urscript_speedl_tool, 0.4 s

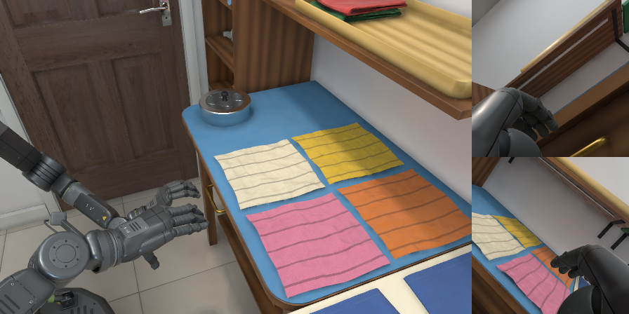R -132 549 463, 39 86 32, 66 -50 56, 96, tips 15 -12 123, 21 106 124, 4 106 125, -13 107 122, -28 104 102. L -146 767 790, 91 26 32, -24 97 -8, 34, tips 15 -22 124, 21 -71 125, 4 -71 126, -13 -72 122, -27 -74 109. Base. Camera 1470, -2 61 79, 100 3 0

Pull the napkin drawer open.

speedl(in_tool([0.000, 0.000, 0.001, 0.00, 0.00, 0.00]), a=5) # right
rq_move(0) # right
set_thumb([0.000, 0.000, 0.000]) # right
set_index([0.000, 0.000, 0.000]) # right
set_middle([0.000, 0.000, 0.000]) # right
set_ring([0.000, 0.000, 0.000]) # right
set_little([0.000, 0.000, 0.000]) # right
speedl(in_tool([0.009, 0.002, 0.010, 0.04, -0.02, 0.01]), a=5) # left
rq_move(165) # left
set_thumb([0.000, 0.000, 0.000]) # left
set_index([0.000, 0.000, 0.000]) # left
set_middle([0.000, 0.000, 0.000]) # left
set_ring([0.000, 0.000, 0.000]) # left
set_little([0.000, 0.000, 0.000]) # left
set_base([0.000, 0.000, 0.000])
